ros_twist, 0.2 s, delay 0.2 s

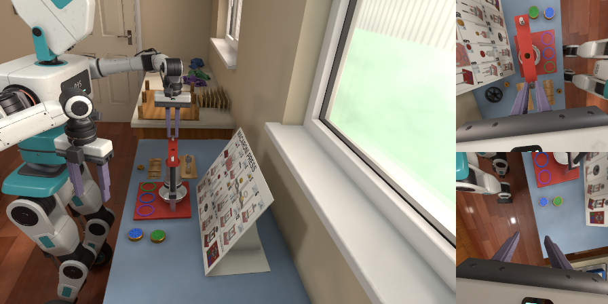R 339 -390 268, 0 0 -100, 98 -19 0, 68. L 487 5 270, 0 0 -100, -99 -17 0, 18. Base. Camera 671 -1016 786, 3 87 -49, 100 1 9

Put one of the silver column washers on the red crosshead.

right_twist: {linear: {x: 0.000, y: 0.000, z: 0.000}, angular: {x: 0.00, y: 0.00, z: 0.00}}
right_gripper: {position: 0.068}
left_twist: {linear: {x: -0.001, y: 0.000, z: -0.026}, angular: {x: 0.00, y: 0.00, z: 0.00}}
left_gripper: {position: 0.000}
cmd_vel: {linear: {x: 0.000, y: 0.000}, angular: {z: 0.00}}
